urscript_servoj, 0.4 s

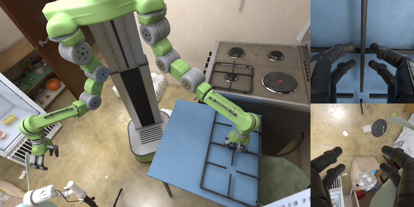R joints 48 -15 48 87 42 -122 15, 387 -536 888, 25 -27 -93, 89 -32 33, 69, tips 18 -43 147, 18 42 147, -18 42 147, -18 -42 147. L joints 30 24 40 19 31 -100 56, 546 461 763, 0 0 -100, -57 -82 0, 25, tips 19 21 146, 18 -20 147, -18 -20 147, -18 21 147. Torso joints 697. Base. Camera 851 86 1659, -64 2 -76, 22 96 -16
servoj([0.8398, -0.2554, 0.8398, 1.5126, 0.7357, -2.1246, 0.2672]) # right
rq_move(115) # right
set_thumb([0.018, -0.043, 0.147]) # right
set_index([0.018, 0.042, 0.147]) # right
set_middle([-0.018, 0.042, 0.147]) # right
set_ring([-0.018, -0.042, 0.147]) # right
servoj([0.5154, 0.4190, 0.6997, 0.3311, 0.5355, -1.7440, 0.9838]) # left
rq_move(205) # left
set_thumb([0.019, 0.021, 0.146]) # left
set_index([0.018, -0.020, 0.147]) # left
set_middle([-0.018, -0.020, 0.147]) # left
set_ring([-0.018, 0.021, 0.147]) # left
set_torso([0.697])
set_base([0.000, 0.000, 0.0000])

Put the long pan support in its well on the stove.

rq_move(114) # right
set_thumb([0.018, -0.043, 0.146]) # right
set_index([0.018, 0.043, 0.147]) # right
set_middle([-0.018, 0.043, 0.147]) # right
set_ring([-0.018, -0.043, 0.147]) # right
servoj([0.5155, 0.4167, 0.6909, 0.3347, 0.5288, -1.7290, 0.9764]) # left
rq_move(236) # left
set_thumb([0.019, 0.013, 0.146]) # left
set_index([0.018, -0.012, 0.147]) # left
set_middle([-0.018, -0.010, 0.147]) # left
set_ring([-0.018, 0.012, 0.147]) # left
set_base([0.000, 0.000, -0.0002])
